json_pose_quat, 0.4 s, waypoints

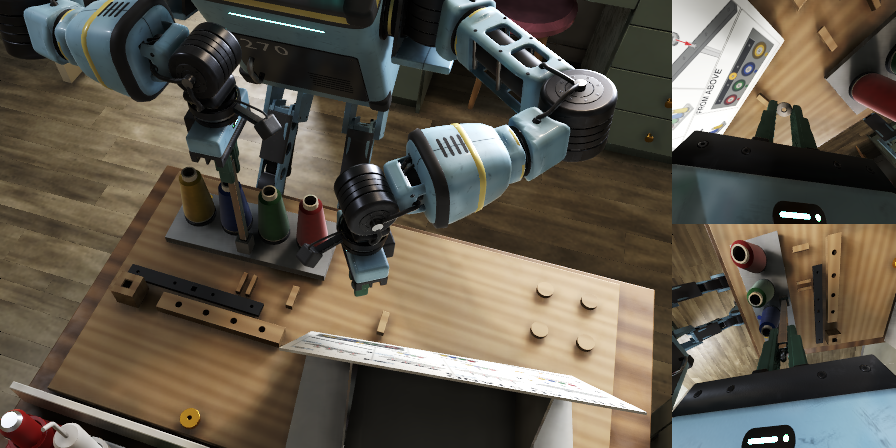R 444 24 243, 0 1 -100, 100 3 0, 11. L 500 246 119, 0 -2 -100, -85 -52 1, 20. Base. Camera 985 360 966, -56 -17 -81, -30 95 0
{"right": {"position": [0.444, 0.024, 0.243], "rotation": [0.003, -0.696, -0.718, -0.002], "gripper": 0.011}, "left": {"position": [0.500, 0.246, 0.119], "rotation": [0.007, 0.873, -0.488, 0.004], "gripper": 0.020}, "base": [0.000, 0.000, 0.000]}

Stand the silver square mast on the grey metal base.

{"right": {"position": [0.444, 0.024, 0.223], "rotation": [0.002, -0.701, -0.713, -0.002], "gripper": 0.000}, "left": {"position": [0.501, 0.246, 0.120], "rotation": [0.005, 0.872, -0.490, 0.002], "gripper": 0.000}}
